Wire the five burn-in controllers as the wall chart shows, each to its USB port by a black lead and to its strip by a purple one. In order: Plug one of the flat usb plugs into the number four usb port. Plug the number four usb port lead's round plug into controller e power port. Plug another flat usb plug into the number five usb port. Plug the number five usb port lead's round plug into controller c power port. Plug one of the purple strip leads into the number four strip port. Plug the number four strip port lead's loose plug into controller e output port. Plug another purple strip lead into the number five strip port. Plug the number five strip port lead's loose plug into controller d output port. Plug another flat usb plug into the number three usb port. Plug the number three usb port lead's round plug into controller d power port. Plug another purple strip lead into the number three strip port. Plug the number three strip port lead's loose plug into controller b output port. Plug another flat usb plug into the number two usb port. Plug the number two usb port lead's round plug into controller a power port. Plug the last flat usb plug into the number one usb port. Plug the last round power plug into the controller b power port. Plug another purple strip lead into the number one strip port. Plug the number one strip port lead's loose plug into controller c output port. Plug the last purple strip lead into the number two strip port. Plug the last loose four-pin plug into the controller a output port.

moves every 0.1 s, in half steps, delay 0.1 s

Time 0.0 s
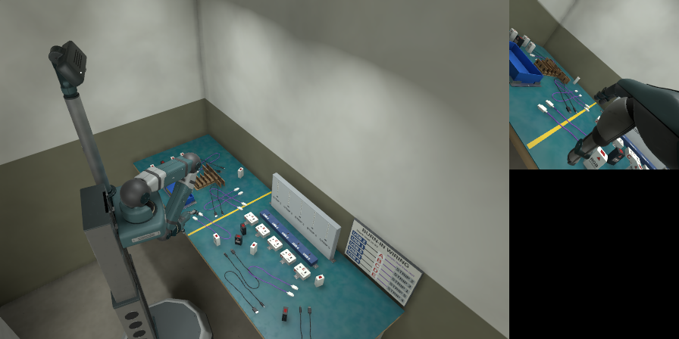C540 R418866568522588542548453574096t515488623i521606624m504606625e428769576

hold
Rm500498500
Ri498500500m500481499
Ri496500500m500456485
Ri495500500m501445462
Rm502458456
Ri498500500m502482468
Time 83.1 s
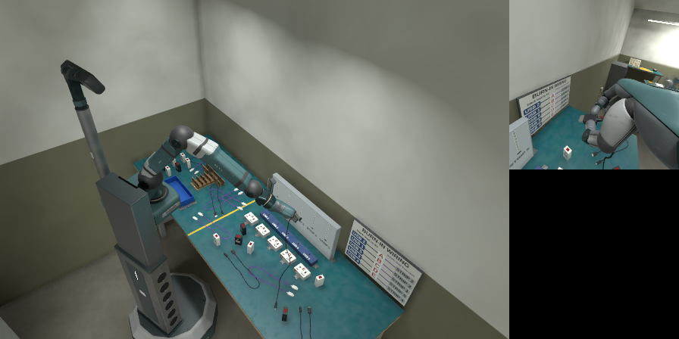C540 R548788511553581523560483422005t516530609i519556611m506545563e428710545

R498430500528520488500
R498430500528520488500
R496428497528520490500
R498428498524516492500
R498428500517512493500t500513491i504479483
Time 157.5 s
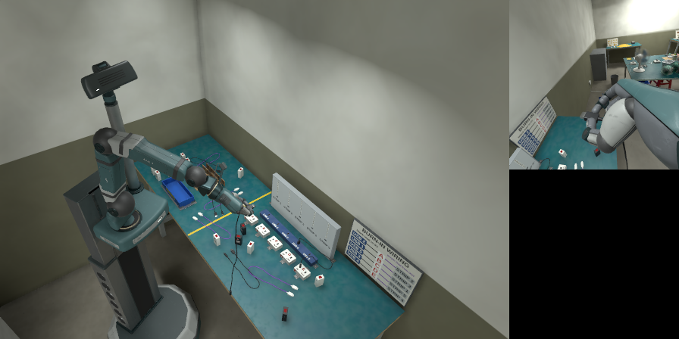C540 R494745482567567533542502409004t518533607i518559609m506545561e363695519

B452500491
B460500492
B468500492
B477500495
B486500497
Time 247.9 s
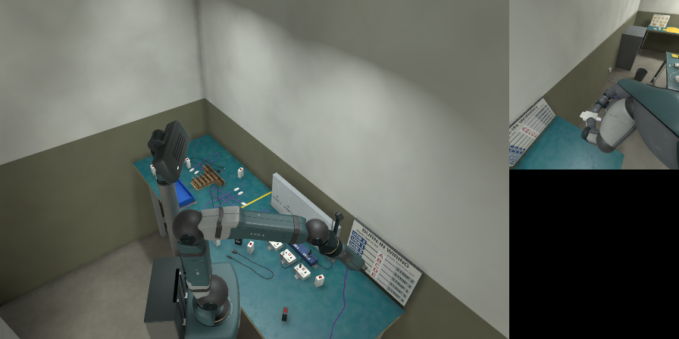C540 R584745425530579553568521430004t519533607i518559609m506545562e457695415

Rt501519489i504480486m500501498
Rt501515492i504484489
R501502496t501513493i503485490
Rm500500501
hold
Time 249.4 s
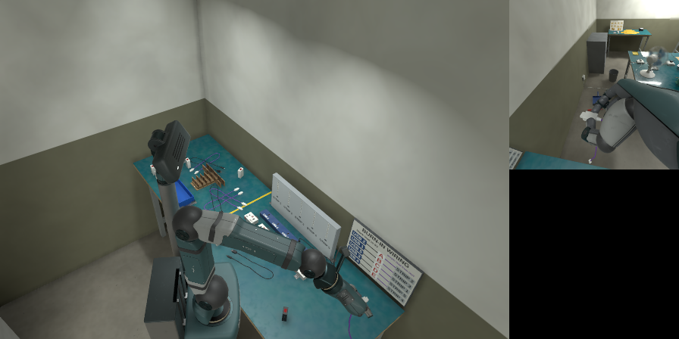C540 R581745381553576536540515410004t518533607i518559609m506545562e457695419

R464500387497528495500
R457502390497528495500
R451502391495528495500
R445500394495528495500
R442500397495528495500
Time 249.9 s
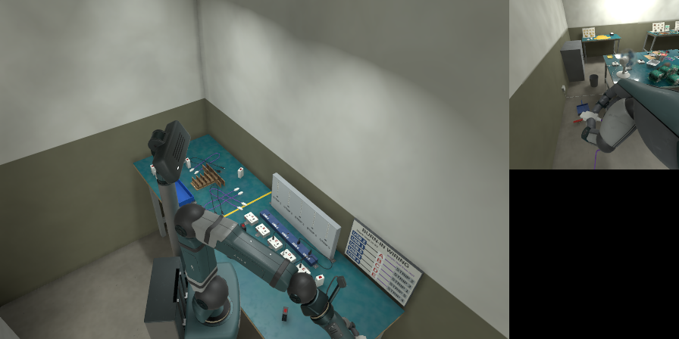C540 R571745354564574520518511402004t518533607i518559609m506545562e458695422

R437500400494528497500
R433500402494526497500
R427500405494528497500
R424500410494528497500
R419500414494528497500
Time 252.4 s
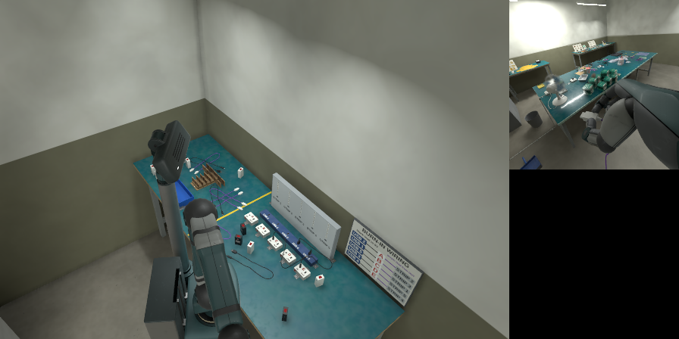C540 R515745300566568468456501410005t518533607i518559609m506546562e463695426

hold
hold
hold
B499500504
B498500510
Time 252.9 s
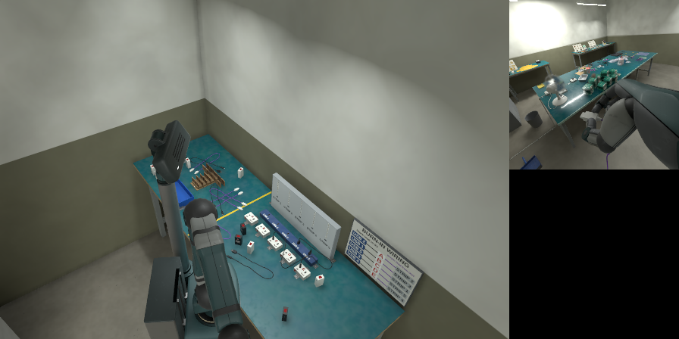C540 R515745300566568468456501410005t518533607i518559609m506546562e463695426

B497500517
B496500524
B495500530
R502500500 B494500536
B493500541
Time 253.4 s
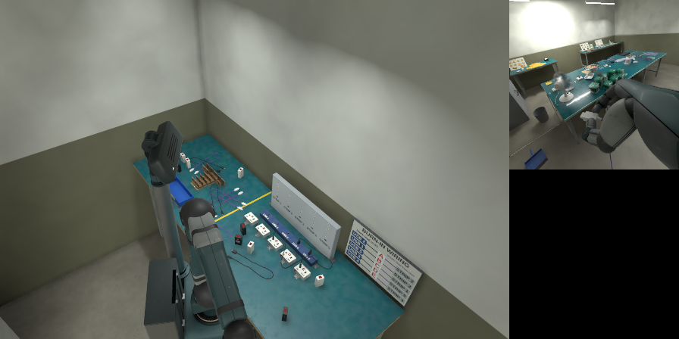C540 R523745306569568474465501406005t518533607i518559609m506546562e460695427

B492500547
B490500552
B489499558
B489499563
B488499567
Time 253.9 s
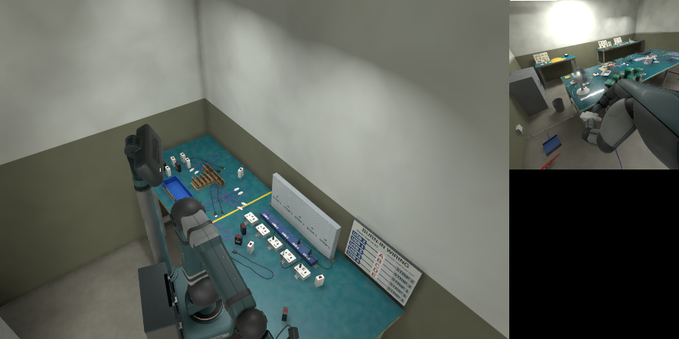C540 R538745321573568489484501401005t518533607i518559609m506546562e452695427

B487499570
B487499574
B487499578
R502500502 B486499581
B485499583
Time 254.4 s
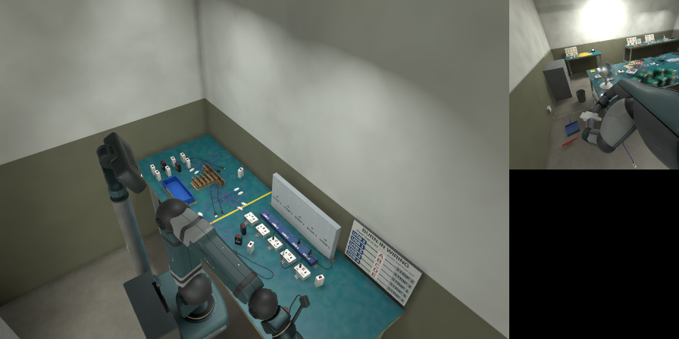C540 R553745347573568509511501401005t518533607i518559609m506546562e442695425

B485499585
B484499586
B484499588
B484499588
B485499589
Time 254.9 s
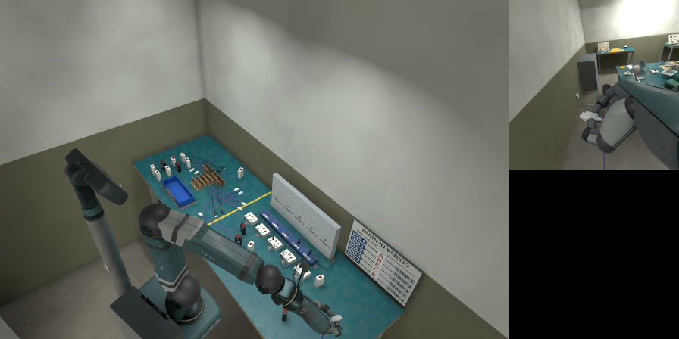C540 R561745380567568531542501409005t518533607i518559609m506546562e430695419

B485499588
B484498588
B484499586
B485499583
B486499581
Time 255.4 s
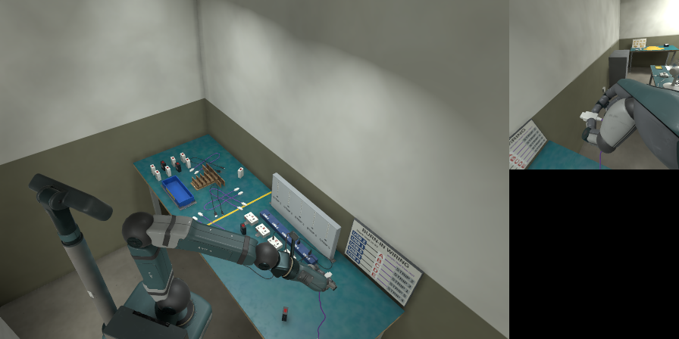C540 R558745413554568550568501427005t518533607i518559609m506546562e422695410

B486499579
B486499576
B487499572
B488499568
B489499563
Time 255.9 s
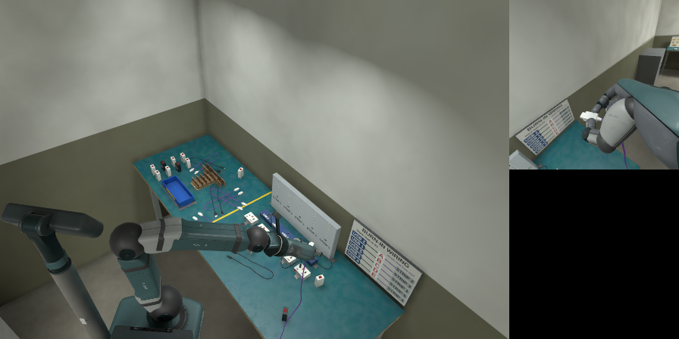C540 R549745438539568562584501446005t518533607i518559609m506546562e418695403

B490499559
B490499554
B491499548
B492499542
R502500500 B494499536
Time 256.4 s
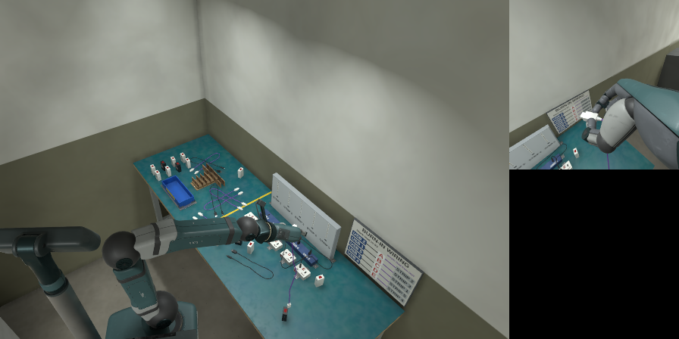C540 R536745457525568569594501465005t518533607i518559609m506546562e415695394

B495499531
B496499525
B496499518
R500500498 B497499512
hold
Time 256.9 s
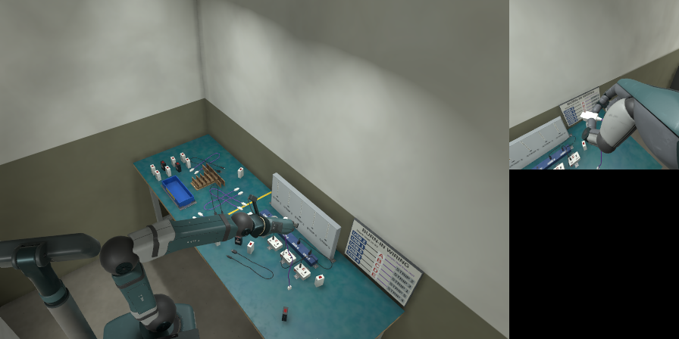C540 R530745464519568571596501473005t518533607i518559609m506546562e415695390

B503499501
B508499499
B515499499
B522499499
B529500500
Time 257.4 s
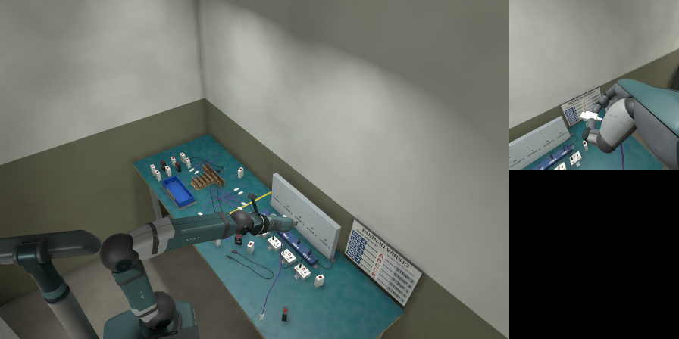C540 R530745467520568571596501472005t518533607i518559609m506546562e414695396

B535500501
B542500499
B547500496
B552500496
B557500495
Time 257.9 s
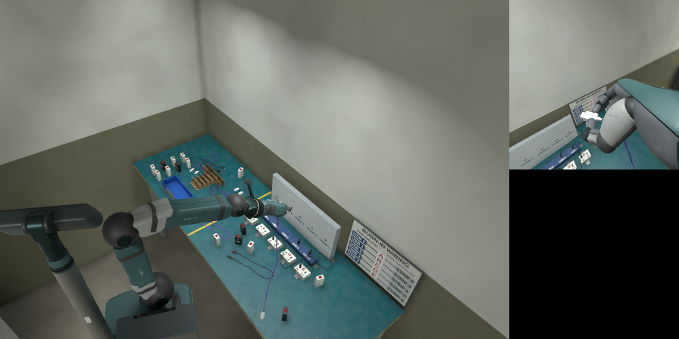C540 R525745488521568570595501470005t518533607i518559609m506546562e409695418

B562500494
B566500493
B568500492
B571500491
B573500490
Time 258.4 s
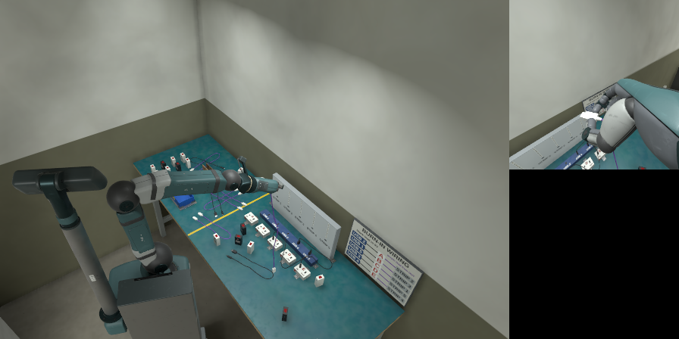C540 R520745519523568570595501468005t518533607i518559609m506546562e401695452

B574499490
B575499489
Rt501513493m500499501 B576500491
B575500491
B573499489
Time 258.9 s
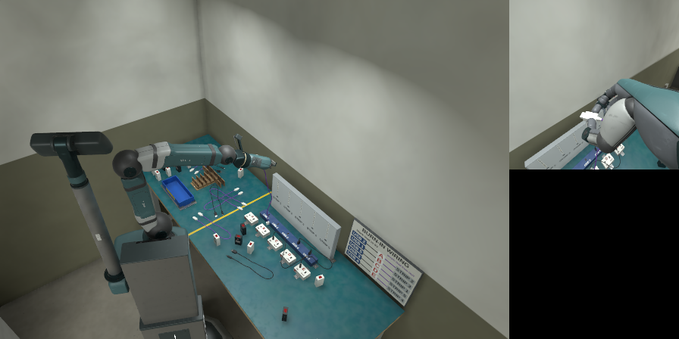C540 R515745554526568569593501464004t518533607i518559609m506545562e394695491

B571499489
B569500492
B566500492
B562499491
B558499491
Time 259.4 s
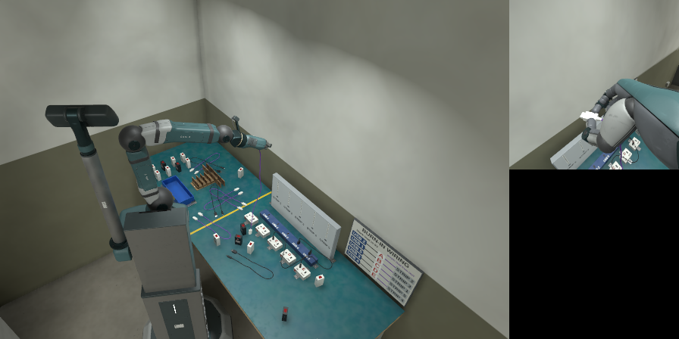C540 R512745586528568568592501461004t518533607i518559609m506545563e389695527

B554500494
B548500495
B542500494
B536500494
B530500495
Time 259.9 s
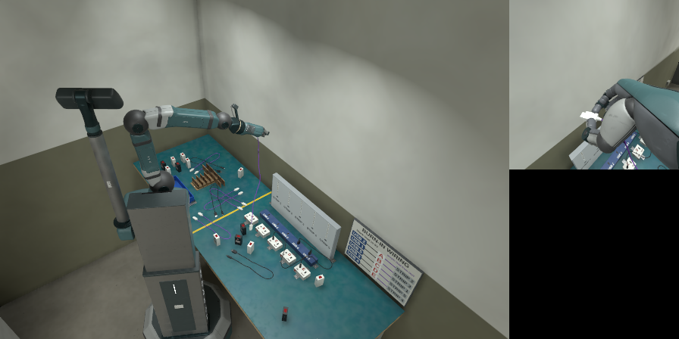C540 R510745607530568567591501459004t518533607i518559609m506545563e386695551

B523500496
B517500498
B510500499
B504500497
B503500488
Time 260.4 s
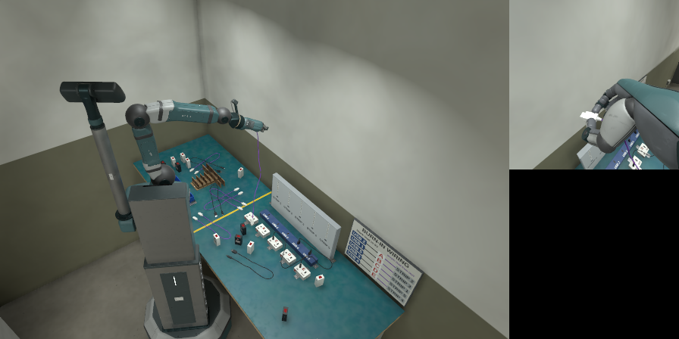C540 R510745615530568567591501458004t518533607i518559609m506545563e385695559

B507500474
R502500502 B513499459
R501500504 B517499446
B520499437
B522498431
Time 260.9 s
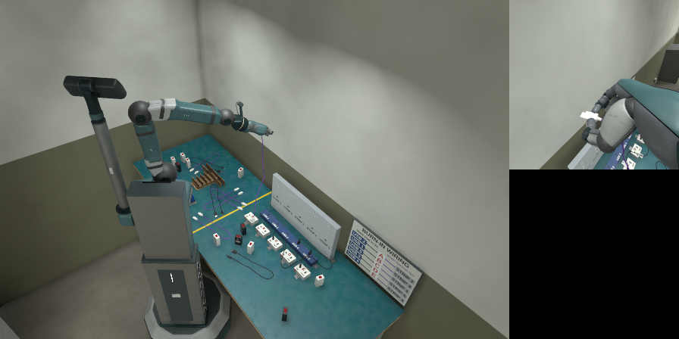C540 R519745603540568561583501445004t518533607i518559609m506545563e387695568

R500500498 B524498427
B524498426
B523498429
B521498433
B519499442
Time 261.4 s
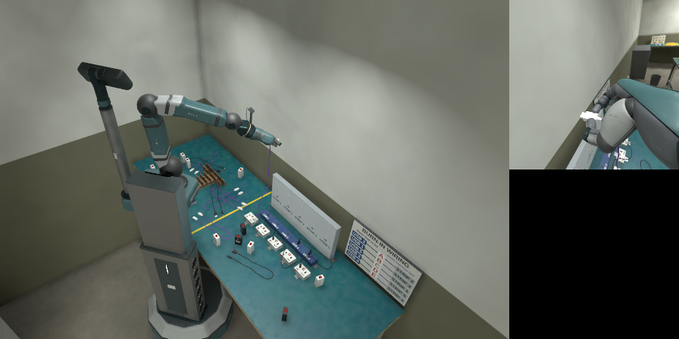C540 R529745581555568548566501425004t518533607i518559609m506545563e393695583

B515499454
B511499466
B506500479
R498500498
B500500497
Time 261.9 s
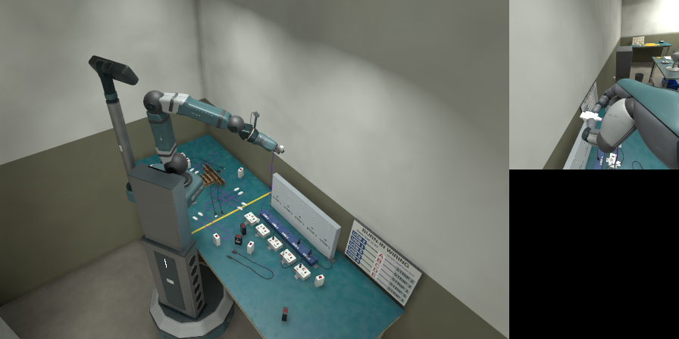C540 R532745572560568542557501418004t518533607i518559609m506545563e396695588

B501500497
B502500495
R502500502 B502500493
B502500492
B503500491
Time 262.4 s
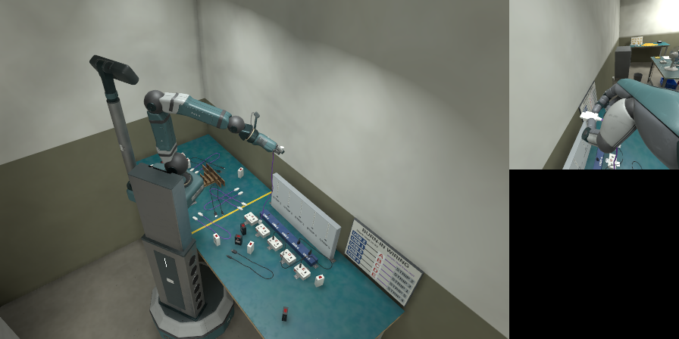C540 R532745571561568542556501417004t518533607i518559609m506545563e397695589

B503500490
B503500488
B504500487
B505500486
B505500485
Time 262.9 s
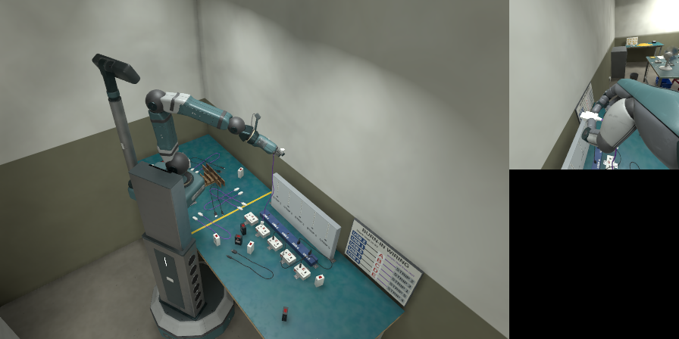C540 R533745567562568539553501415004t518533607i518559609m506545563e398695590

B505500484
B505500484
B505500483
B506500482
B506500482
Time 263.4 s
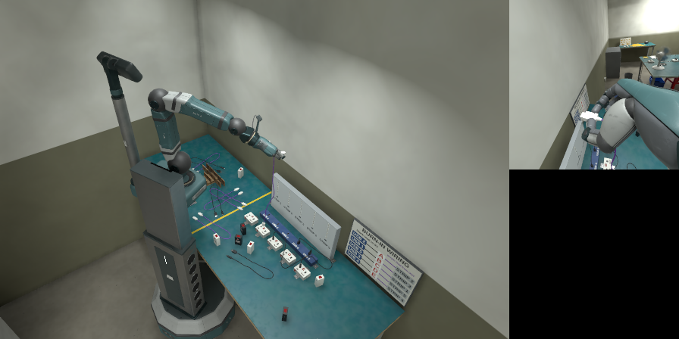C540 R533745561565568535547501412004t518533607i518559609m506545563e401695593

B506500482
B506500482
B506500482
B506500482
B505499482
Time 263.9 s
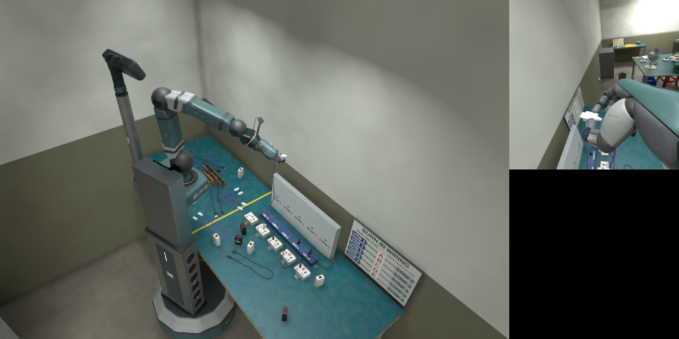C540 R534745555567568531541501409004t518533607i518559609m506545563e404695596

B505499482
B505499483
B505500485
B505500486
B505500486
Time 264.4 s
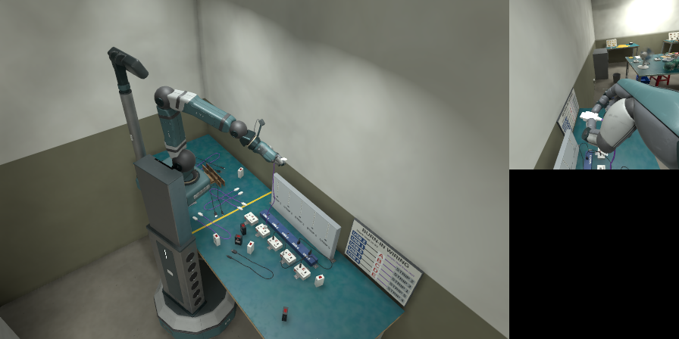C540 R534745550569568526535501407004t518533607i518559609m506545563e406695599

B504500487
B504500488
B503500489
B503500491
B502500493
